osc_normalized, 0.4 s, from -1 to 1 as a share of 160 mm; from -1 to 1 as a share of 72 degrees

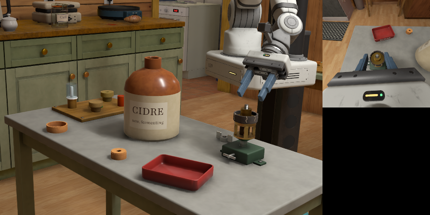R 427 583 169, 68 33 -66, 44 -90 1, 48. Camera 1135 1544 455, -41 -87 -27, -91 42 3

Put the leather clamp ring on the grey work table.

[0.005, 0.008, -0.014, 0.000, 0.000, 0.000, 0.13]
